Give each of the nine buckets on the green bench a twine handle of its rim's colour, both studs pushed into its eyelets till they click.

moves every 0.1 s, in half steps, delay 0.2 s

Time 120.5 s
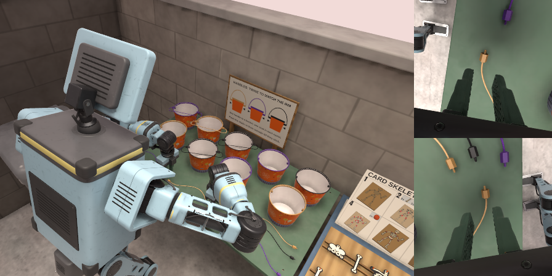C540 R521753428500600500441500419025e540683355 L462754476500600500561500579025e390700506

L500500500500500500500
R500502500 L500502500
R496518499500504500500 L504518499500502500500
R494536500500508500500 L509536498500504500500
R494550500500508500500e499514512 L507550498500504500500
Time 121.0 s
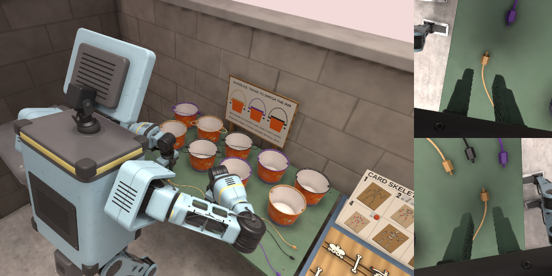C540 R521753428500600500441500419025e540683355 L462754476500600500561500580025e390700506

R496556501500506500500 L506556500
R498552500500504500500 L504552501500502500500
R499544498 L502542500
R500532500 L500530500
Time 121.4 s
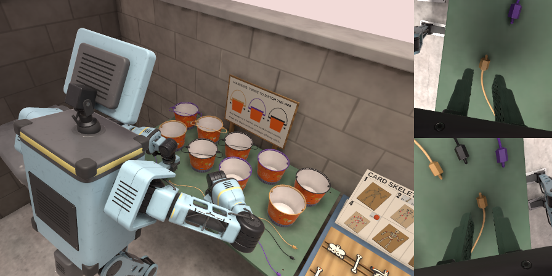C540 R520763428500600499436500423025e540686357 L463764476500600500562500578025e391704503

R500522500 L498524500e499504498
R500510500
hold
hold
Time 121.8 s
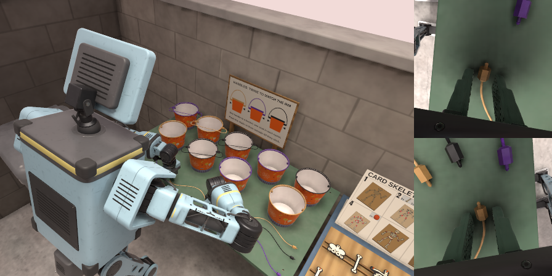C540 R520771428500600500436500423025e539689359 L463772476500600500563500578025e391707501

R500504500500500500475 L500504500500500500475
hold
L500504500
hold
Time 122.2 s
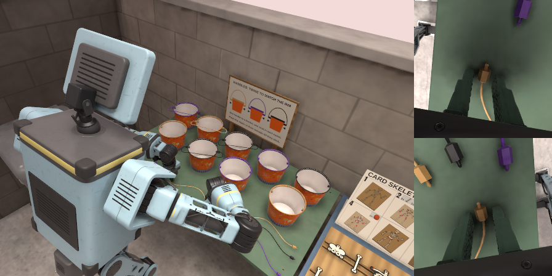C540 R520771428500600500436499423019e539689358 L463772476500600501563499578013e391707501

hold
hold
R500496500 L500496502
R500482500 L500480502
R501458502 L502458500
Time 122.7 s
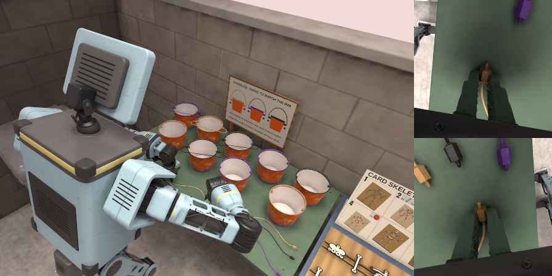C540 R519771428500600500436499423012e539689358 L463772476500600501563499578013e391707501

R500438500500498500500 L500438500500502500500
R498420500500488500500 L500420500500510500500
R497402503500474500500 L502404499500522502500e513450522
R497390505500460500500 L503392497500536502500e519438523
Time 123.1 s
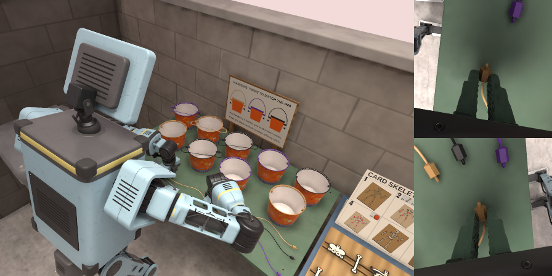C540 R519763428500600500436500423012e540686357 L463764476500600500563499577013e391704503

R497384503498448500500 L503382495500546500500e520434519
R494382507498438501500 L503382497500554500500e518432517
R492384515498430501500 L501386502500562502500e516426516
R487400528498426501500 L499400514500566502500e505414520
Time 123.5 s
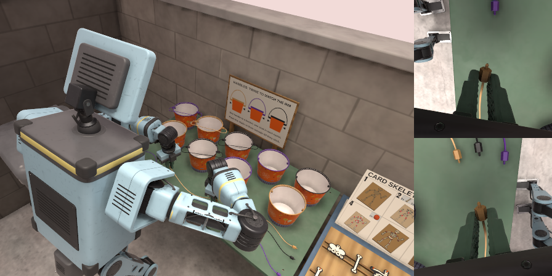C540 R519736429501600501466501406012e542676355 L464737475501600501583499555013e395688509

R485418544498424500500 L495416528500566500500e493422521
R481436559498422500500 L490436541498566500500e481446520
R479454569498422500500 L486458548498566501500e475468518
R476468579500422500500 L483468558500568500500
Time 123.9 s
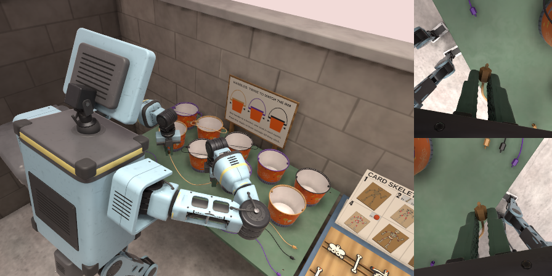C540 R516716436500600500521500402012e544673367 L463717479501600501600499510013e394673513

R474480586500424500500e494492597 L480480563500568500500
R473490592498422500500e490480598 L479490567500566500500
R472494594500422500500e484484595 L479494569500566500500
R473498592500422500500 L481496569500568500500
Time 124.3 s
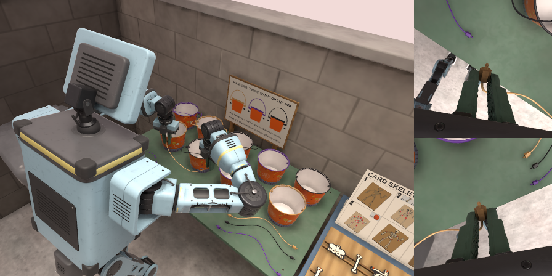C540 R511710450500600500566500425012e543673383 L460711490500600500594500466013e388669516

R473500590500422500500e472488586 L481498567500568500500
R474498588500422500500e470472579 L482498564500568500500
R474498586500424500500e467478576 L483502562500568500500
R473502584500422498500e463492573 L483506560500568500500
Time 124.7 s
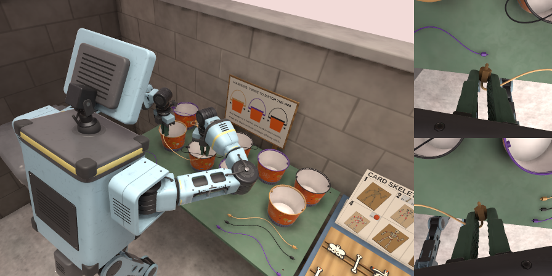C540 R505709473500600499598500482012e537668407 L455710507500600500561500421013e379667520

R473502582502422499500e458494570 L486502556500568498500
R474502580500422500500e455492565 L486502554500568498500
R477504577500422500500 L487504552500568500500
R476506572500426500500 L488506549500566500500
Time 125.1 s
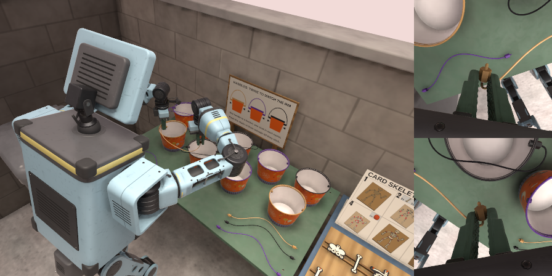C540 R499709491500600500592500539012e528666423 L452710520500600500515500401013e375667521

R479504567500432500500 L491502545500560498500
R482504555500444500500 L493502537500548498500
R485504542500456500500 L493502529502536500500e496492501
R492502525502472499500 L496502517502524500500e498492501
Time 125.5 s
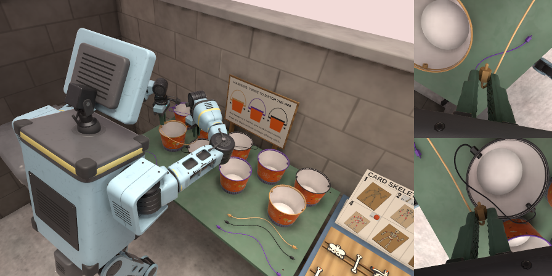C540 R494710505500600499564501577012e519665433 L449711529500600499473499404013e373667522

R498500510
R501500502500498500500
L500498500500500500500
R500500500
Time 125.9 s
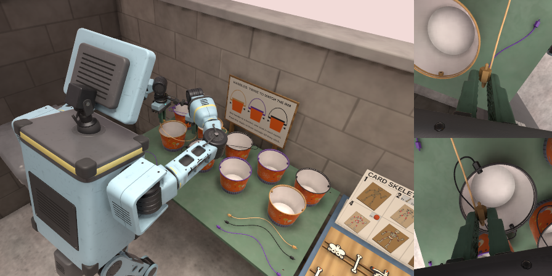C540 R492711511500600500545500589012e514665438 L448712533500600500455500411013e372666522

hold
hold
hold
hold
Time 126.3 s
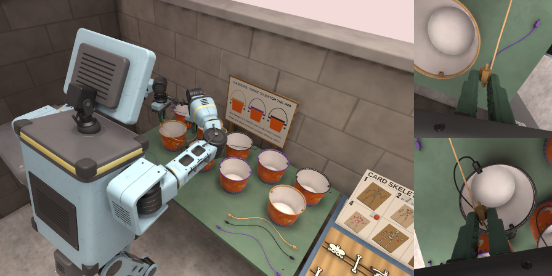C540 R492711511500600500545500589012e514665438 L448711533500600500455500411013e372666522

B505501504
B516505516
B530510531
B539513540
